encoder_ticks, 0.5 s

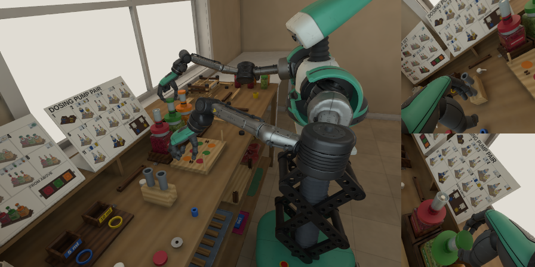R joints 81 17 -48 62 49 -79 10, 675 -91 259, 3 -3 -100, 93 37 2, 36, tips 15 19 124, 24 69 125, 6 70 126, -10 43 56, -22 42 51. L joints 114 84 -105 122 71 -64 42, 464 316 206, -1 0 -100, -100 1 1, 38, tips 15 -20 125, 24 -73 125, 7 -73 126, -10 -40 66, -21 -39 60. Torso joints 309. Base. Camera 197 955 670, 27 -83 -48, -96 -25 -10
2964,2236,1502,2754,2609,1154,2159,36,15,19,124,24,69,125,6,70,126,-10,43,56,-22,42,51,3344,3008,848,3439,2854,1316,2528,38,15,-20,125,24,-73,125,7,-73,126,-10,-40,66,-21,-39,60,309,0,0,2048

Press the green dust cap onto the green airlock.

2954,2237,1501,2753,2605,1164,2158,21,17,45,117,22,56,121,5,56,121,-10,43,56,-21,41,52,3343,3005,848,3436,2854,1317,2528,38,15,-20,125,24,-74,126,7,-73,125,-10,-40,66,-21,-39,60,309,0,0,2048
